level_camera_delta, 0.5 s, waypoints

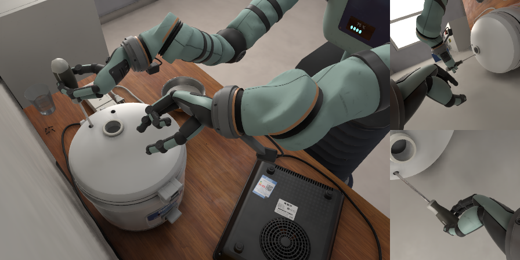R -227 384 395, -99 11 13, -12 5 -99, 23, tips 12 19 105, 20 55 106, 5 55 105. L -64 351 247, -81 47 -36, 41 0 -91, 15, tips 13 -20 104, 13 -59 105, 5 -37 62. Camera 778, 1 80 59, 100 -1 0

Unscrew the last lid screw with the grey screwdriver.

R503503508497458502485t506519495i499490497m500494498 L499500500500500500499t500500500i500500500m500500500
